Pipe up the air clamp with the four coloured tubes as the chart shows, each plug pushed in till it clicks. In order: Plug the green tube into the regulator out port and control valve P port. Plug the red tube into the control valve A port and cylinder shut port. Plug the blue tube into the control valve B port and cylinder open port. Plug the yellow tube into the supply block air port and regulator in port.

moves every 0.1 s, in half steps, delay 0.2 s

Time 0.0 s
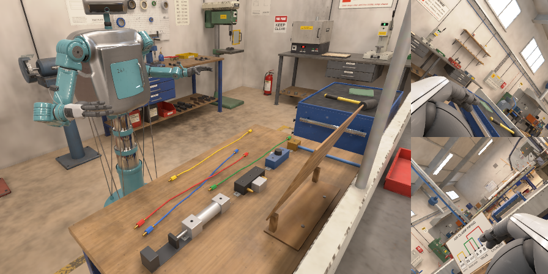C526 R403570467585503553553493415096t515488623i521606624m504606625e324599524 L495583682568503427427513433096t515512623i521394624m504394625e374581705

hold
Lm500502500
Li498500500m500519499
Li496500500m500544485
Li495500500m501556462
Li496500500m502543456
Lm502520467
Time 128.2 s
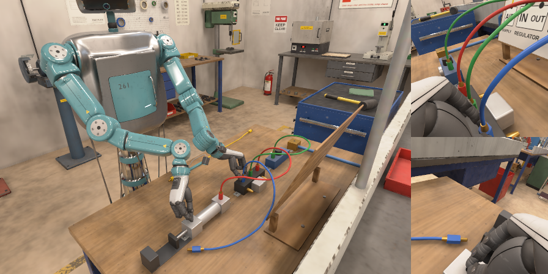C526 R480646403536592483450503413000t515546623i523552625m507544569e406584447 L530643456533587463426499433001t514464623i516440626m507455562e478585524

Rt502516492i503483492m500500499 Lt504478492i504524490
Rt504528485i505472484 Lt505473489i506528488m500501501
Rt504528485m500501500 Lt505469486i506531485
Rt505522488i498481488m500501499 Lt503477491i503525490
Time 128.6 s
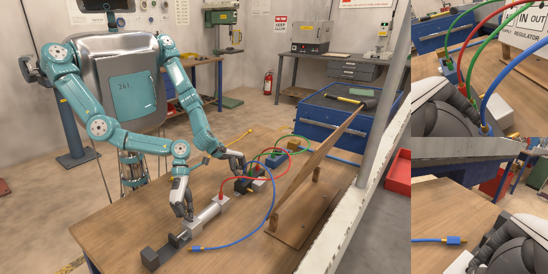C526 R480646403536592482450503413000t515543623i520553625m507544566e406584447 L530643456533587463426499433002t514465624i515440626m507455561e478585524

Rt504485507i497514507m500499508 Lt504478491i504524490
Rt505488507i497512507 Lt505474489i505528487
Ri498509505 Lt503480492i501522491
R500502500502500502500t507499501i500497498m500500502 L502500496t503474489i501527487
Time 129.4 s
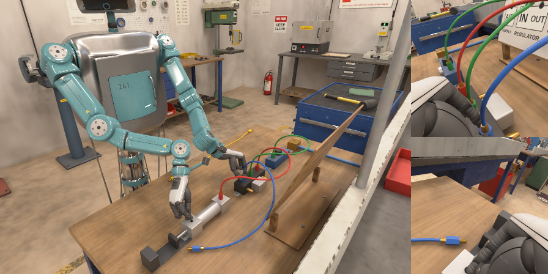C526 R480645403534592483450502413000t508551620i518545622m507543572e406584447 L530643455533587463426499433002t514465624i515441626m507455562e478585524

R491474489501494512500t505473503i499525503m500500503 L500498498t501491497i501509497
R491472489501494512500t504476503i499524504 L500496498t500501500i499500500
R487472487500492514500t501488501i499511501 Lt500502500i500499500
R484472482500492516500t501495500i499504500 L498494500t501502500i500499500
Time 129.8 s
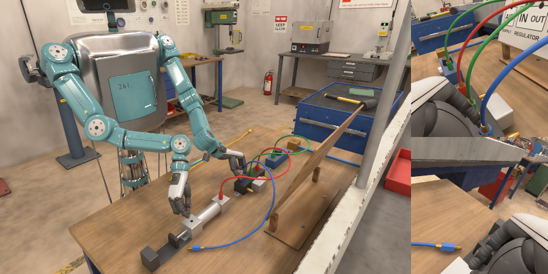C526 R478640402528595485454500411002t512535623i518560626m507543573e405583444 L530643455533587463426499433002t514465624i515440626m507455562e478585524

R482474478502492518500t501499500i499500499 L493484505504506498500t501503500i500499499
R481476476502492518500t501500500i499500499 L491472513512512499500t501505500i500496499m500500502
R477476473502490518500 L485462523520520500500t501509500i500491498m500503504
R475476471502490520500t501500501i499500500 L481456530526528499500i500492499m500500506
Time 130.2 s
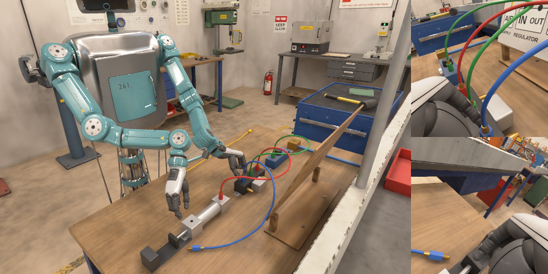C526 R475634399518598487459495409019t514523623i517571626m507543574e405582441 L530641456532587464425500434006t514467624i515436627m507455562e479585525

R472478465502490520500t501501501 L481452544532534500500i500496500m500502508
R470480462502490520500 L481450558538538500500m500500506e543504563
R468482460502490522500 L484452573540540498500m499500506e548498574
R466482458502488522500 L487454583540540498500e550490580
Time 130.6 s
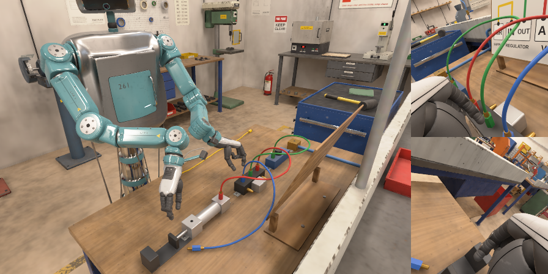C526 R469629392505599489467491406019t514523624i516571626m507543574e403579436 L526632462527593474414511450018t515475624i515429625m507457568e483588535

R465484456502488522500 L494456592540540500500
R463488456502490522500 L499456599540540500500
R463488456502490522500 L503460605540540500500
R463490456502488522500 L504464609540540498500
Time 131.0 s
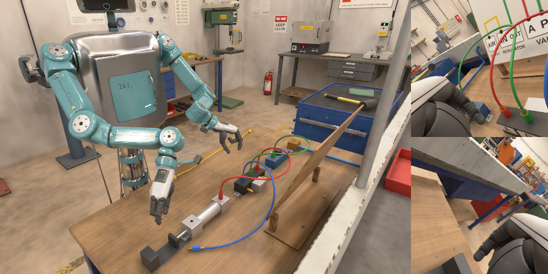C526 R461626384489599490476488404018t515524624i516571626m507543574e401576431 L523622480524597494404522483018t515476624i515429625m506457573e494587551

R463490456502488520500 L508470610540540498500e541448603
R463492456502490520500 L510476606540540500500e535440602
R463494456502490520500 L511484598540540500500e526438595
R464494458502490520500 L508494587540540500500
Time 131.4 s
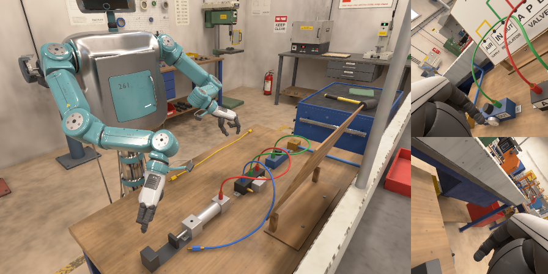C526 R453623374475596490486486402018t515524624i516571626m507543574e399573426 L524615503526595515405524518018t515476624i515429625m506457574e503579572

R464494460502492518500 L508504571538540500500
R466496462502492518500 L506516555538540500500
R468498464502492516500e490486485 L504524535532532500500
R473498469500492514500e492488485 L502524516524524499500
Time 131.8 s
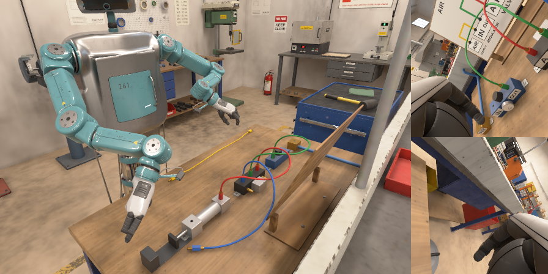C526 R444622365461592490495487401018t515524624i516571626m507543574e397570423 L526613523534588532415514551018t515476624i515429625m506457574e507566591

R484498480e495494491 L502514504512514499500
R495500493500498504500e500498500
hold
L500502500
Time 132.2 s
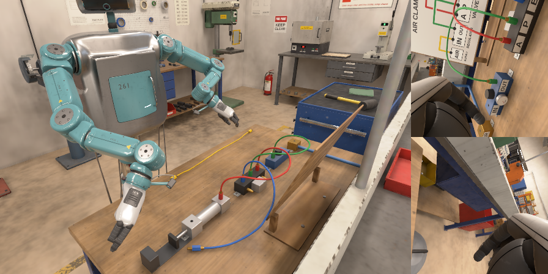C526 R438621359453587488501487401018t515524624i516571626m507543574e395568420 L527617528542581541427504568018t515476624i515429625m506457574e507563595

R500500500
hold
B501503500
B505512500
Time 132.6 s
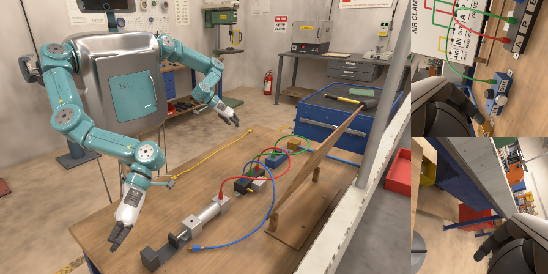C526 R438621359452587488502487401018t515524624i516571626m507543574e395568421 L527617528542581541427504568018t515476624i515429625m506457574e507563595

B510525500
R506500503500500500500 B514537500
B518547500
B521553500
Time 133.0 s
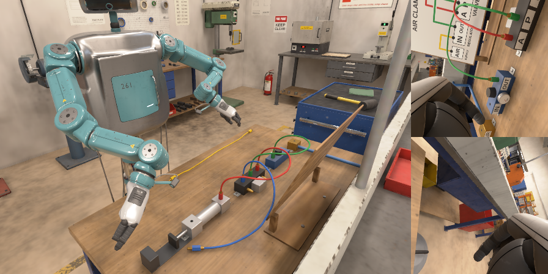C526 R442621361453587488502487401018t515524624i516571626m507543574e400568423 L532616530542581541427504568018t515476624i515429625m506457574e512563597

B522556500
B522555500
B520551500
B517545500
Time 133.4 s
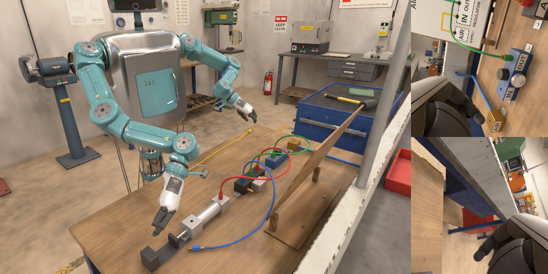C526 R465621372453587488502487401018t515524624i516571626m507543574e422568433 L554617540542581541427504568018t515476624i515429625m506457574e534563607

B513535500
B509523500
B504510500
hold
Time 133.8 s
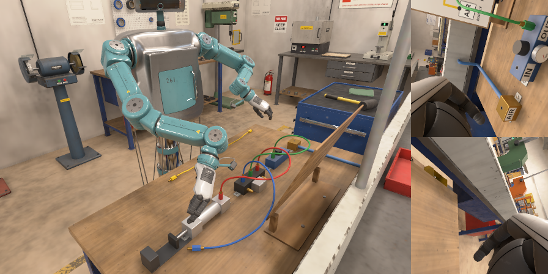C526 R485621381452587488502487401018t515524624i516571626m507543574e441568443 L574617550542582540427504568018t515476624i515429625m506457574e553563617

hold
hold
hold
hold
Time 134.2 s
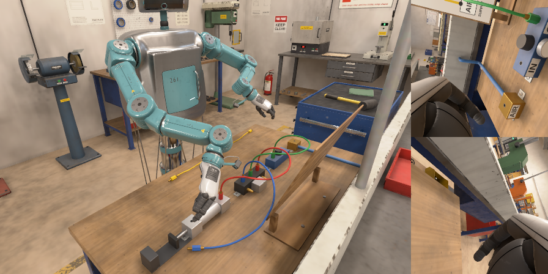C526 R486621382453587488501487401018t515524624i516571626m507543574e444568444 L576617551542581541427504568018t515476624i515429625m506457574e556563618

R500500500
hold
hold
hold
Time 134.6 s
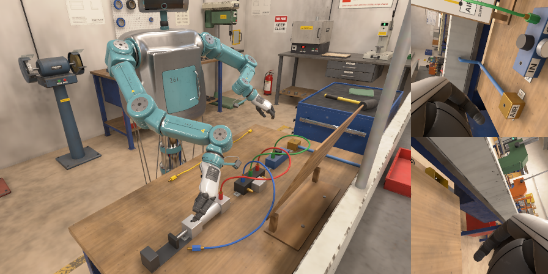C526 R487621382453587488502487401018t515524624i516571626m507543574e444568444 L576617551542581541427504568018t515476624i515429625m506457574e555563618

R500508500e502514504 L500508500e494516503
R500522500e501536508 L500522500e487542507
R500540500e501558510 L500538500e483564508
R500552500e503566510 L500550500e481574506
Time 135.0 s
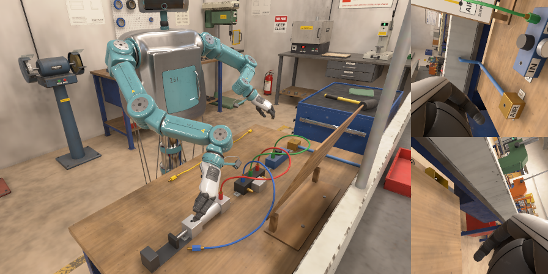C526 R487622382453587488502487401018t515524624i516571626m507543574e444569444 L576617551542581540427504568018t515476624i515429625m506457574e555564618

R500556500e505566511 L500554500e479574506
R500550500e503562508 L500550500e483566504
R500544500e501558506 L500544500e488562503
R500540500e502558504 L500538500e488558503
